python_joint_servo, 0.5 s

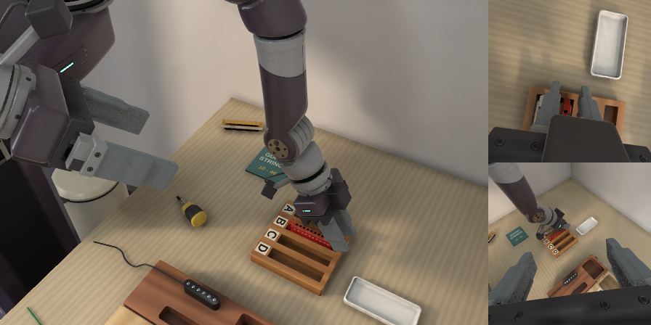R joints -12 -3 34 133 130 40 7, 377 -11 399, 49 61 -63, 82 -56 11, 94. L joints 8 67 36 69 -10 -25 3, 547 240 56, 55 0 -84, 0 -100 0, 27. Torso joints 890. Base. Camera 634 -239 696, -37 61 -70, 86 52 -1
right.servo_j([-0.202, -0.055, 0.596, 2.326, 2.265, 0.700, 0.128])
right.gripper.move(0.094)
left.servo_j([0.138, 1.167, 0.629, 1.199, -0.175, -0.434, 0.045])
left.gripper.move(0.027)
torso.move(0.890)
base.move(0.000, 0.000, 0.000)

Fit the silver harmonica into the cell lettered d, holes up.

right.servo_j([-0.200, -0.055, 0.596, 2.326, 2.263, 0.700, 0.129])
left.servo_j([0.235, 1.126, 0.639, 1.247, -0.291, -0.452, 0.066])
